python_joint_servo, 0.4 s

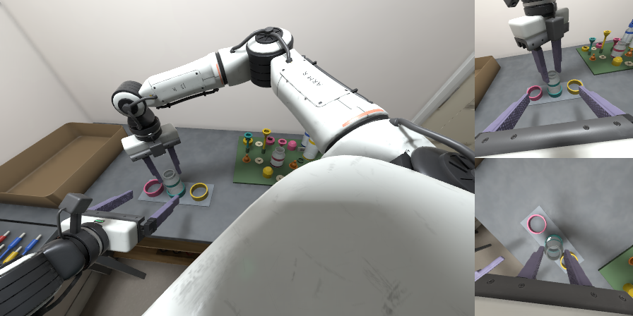R joints 104 28 -112 85 -77 76 -116, 518 -148 114, 0 0 -100, -19 -98 0, 52. L joints 79 35 -99 122 -151 42 -121, 458 -65 132, 48 -66 -57, -81 -59 0, 128. Torso joints 377. Base. Head -47 45. Camera 125 -59 527, 48 -51 -71, -73 -68 0
right.servo_j([1.809, 0.488, -1.954, 1.487, -1.336, 1.324, -2.019])
right.gripper.move(0.052)
left.servo_j([1.376, 0.609, -1.724, 2.136, -2.632, 0.740, -2.120])
left.gripper.move(0.128)
torso.move(0.377)
base.move(0.000, 0.000, 0.000)
head.move(-0.822, 0.793)

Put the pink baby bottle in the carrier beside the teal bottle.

right.servo_j([1.845, 0.503, -1.953, 1.501, -1.313, 1.345, -2.026])
right.gripper.move(0.058)
left.servo_j([1.373, 0.609, -1.724, 2.135, -2.635, 0.739, -2.119])
torso.move(0.378)
head.move(-0.820, 0.793)
